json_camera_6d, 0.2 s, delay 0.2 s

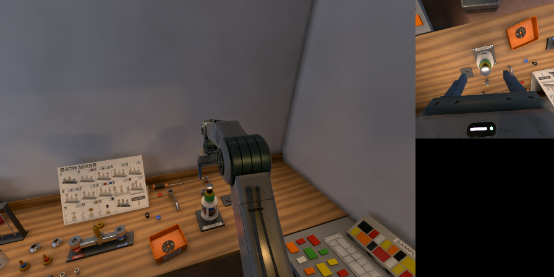R 14 160 827, -1 89 46, -98 8 -16, 85. Base. Camera 838, 0 -89 -45
{"arm": {"position": [0.014, 0.160, 0.827], "rotation": [0.183, 0.456, -0.871, -0.983, 0.079, -0.165], "gripper": 0.085}, "base": [0.000, 0.000, 0.000]}

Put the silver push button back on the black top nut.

{"arm": {"position": [0.016, 0.154, 0.814], "rotation": [0.183, 0.454, -0.872, -0.983, 0.080, -0.165], "gripper": 0.085}, "base": [0.000, 0.000, 0.000]}
